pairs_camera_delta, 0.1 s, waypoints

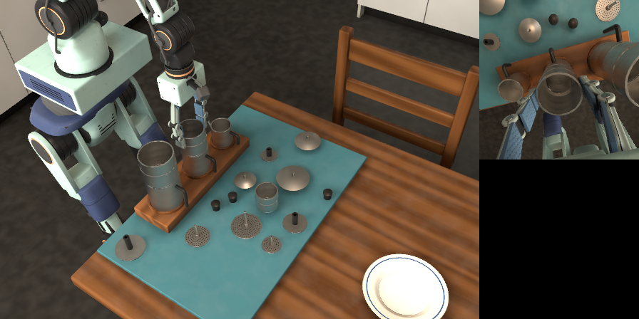R -118 -71 1316, 6 68 73, -57 62 -53, 69. Base. Camera 1090, -7 -67 -74

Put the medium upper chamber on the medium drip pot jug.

position x=+0 y=+0 z=+0 rotation rx=+0.1 ry=+0.6 rz=+0.1 grip=+13 | base forward=+0 left=+0 turn_left=+0.0
